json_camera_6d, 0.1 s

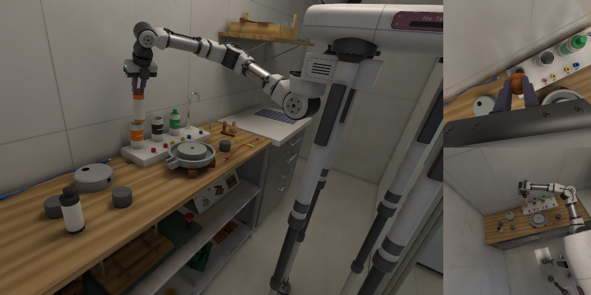R -336 -233 929, -35 66 66, 77 -20 61, 20. Base. Camera 1325, 10 -90 -43
{"arm": {"position": [-0.336, -0.233, 0.929], "rotation": [-0.539, -0.719, 0.440, 0.768, -0.203, 0.608], "gripper": 0.020}, "base": [0.000, 0.000, 0.000]}

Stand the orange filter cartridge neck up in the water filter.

{"arm": {"position": [-0.348, -0.236, 0.938], "rotation": [-0.538, -0.719, 0.440, 0.768, -0.203, 0.607], "gripper": 0.001}, "base": [0.000, 0.000, 0.000]}
